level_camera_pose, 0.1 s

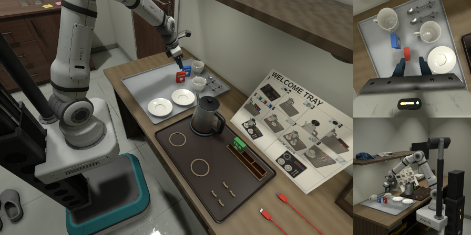R 47 538 843, 34 93 14, 34 1 -94, 37. Base. Camera 682, 4 76 65, 100 -6 0
R512635461534593514534501406037 B500500500

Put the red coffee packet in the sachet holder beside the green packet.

R511641465532594513537500407037
